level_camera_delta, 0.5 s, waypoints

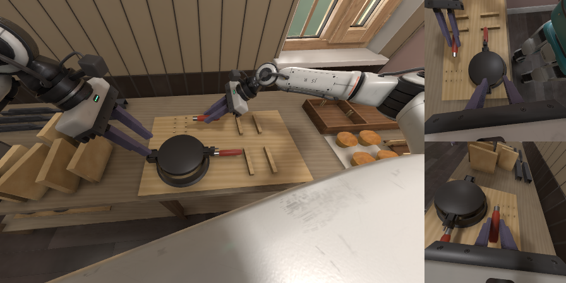R -19 406 417, -71 70 4, -7 -13 99, 24. L -181 314 223, 36 93 6, 17 0 -99, 45. Base. Head -19 54. Camera 534, 0 81 59, 100 0 0

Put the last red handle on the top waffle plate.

R614514399513498501476 L616535550498508510500 B500500500
